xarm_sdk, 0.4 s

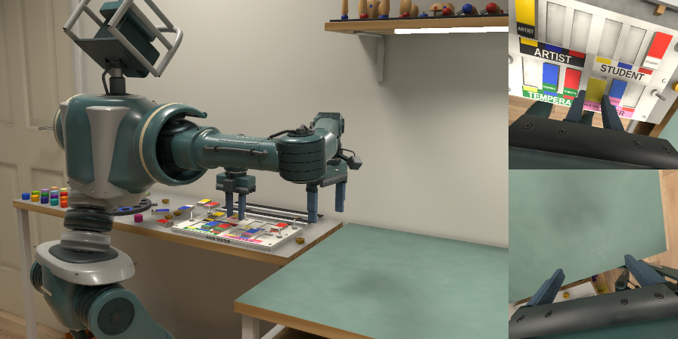R 361 -383 163, 1 -1 -100, -99 -14 0, 110. L 395 -9 69, 0 1 -100, 29 -96 -1, 29. Base. Camera -618 -1192 514, 66 72 -19, 74 -68 1
right.set_servo_cartesian([361.2, -383.1, 162.5, -179.8, -0.4, -81.8])
right.set_gripper_position(850)
left.set_servo_cartesian([394.8, -8.8, 69.5, -179.5, -0.3, 17.0])
left.set_gripper_position(225)
base.move(0.0, 0.0, 0.0)

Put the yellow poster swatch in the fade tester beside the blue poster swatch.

right.set_servo_cartesian([361.2, -382.9, 162.6, -179.7, -0.3, -81.8])
left.set_servo_cartesian([393.8, -15.0, 48.9, -179.9, -0.3, 17.0])
left.set_gripper_position(157)
base.move(-0.1, 0.1, 0.0)
